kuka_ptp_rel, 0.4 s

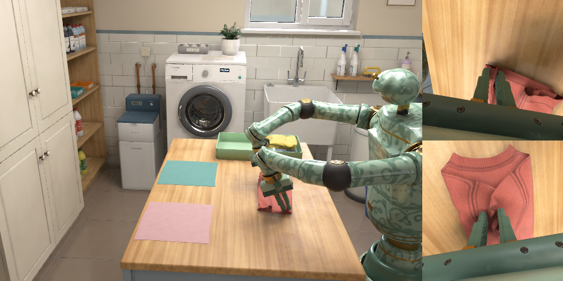R joints 107 17 -109 64 152 -109 -8, 550 -124 29, -34 3 -94, -94 8 34, 18. L joints 101 20 -98 72 151 -121 -2, 508 119 27, -41 3 -91, 91 -9 -41, 12. Torso joints 251. Base. Camera 708 1408 778, 6 -93 -36, -100 -7 1

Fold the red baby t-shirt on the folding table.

R: PTP_REL {A1 0.17, A2 -0.51, A3 0.13, A4 -1.33, A5 0.69, A6 -0.98, A7 -0.17}
R: GRIP(28.3)
L: PTP_REL {A1 0.31, A2 -0.88, A3 -0.01, A4 -1.88, A5 0.76, A6 -0.90, A7 -0.40}
L: GRIP(28.1)
